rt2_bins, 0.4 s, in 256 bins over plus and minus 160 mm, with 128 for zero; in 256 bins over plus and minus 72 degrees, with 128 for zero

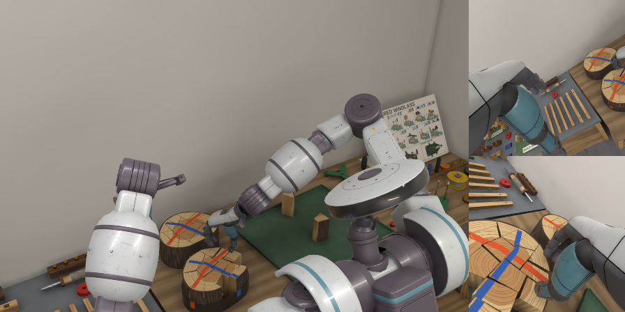R 645 119 146, 3 0 -100, 86 50 2, 53, tips 21 21 153, 30 95 154, 6 95 155. L 434 477 515, 0 0 -100, -100 0 0, 119, tips 21 14 152, 30 -130 154, 6 -130 154. Base. Camera -606 812 1368, 73 -44 -52, -52 -85 -1

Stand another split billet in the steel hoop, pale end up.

0 155 62 148 128 129 146 140 128 128 128 128 128 128 128 128 128 128 128 128 128 128 128 0 128 128 128 128 128 128 128 128 128 128 128 128
